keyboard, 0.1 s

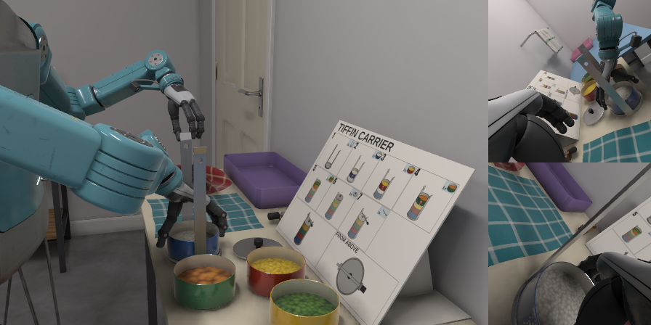R -104 411 879, -1 100 -4, 83 3 56, 96, tips 16 -20 118, 21 117 117, 4 114 121. L -141 246 1134, 16 97 -20, -61 26 75, 60, tips 15 -9 125, 21 -84 125, 4 -84 125. Base. Camera 1232, 0 27 96, 100 -2 0

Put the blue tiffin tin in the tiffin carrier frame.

R> thumb -1 1 1 index 0 -2 1
